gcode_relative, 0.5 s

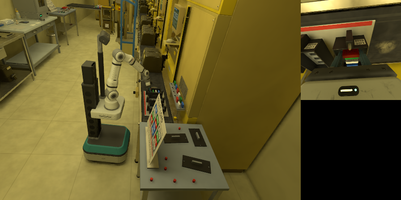R 451 213 36, 37 4 -93, -10 99 0, 50. Base. Camera 417 -1481 1048, 2 83 -56, 99 4 10

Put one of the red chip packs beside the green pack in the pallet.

G91 G1 X0.2 Y0.5 Z-12.0 A0.0 B0.0 C0.0 S39.8
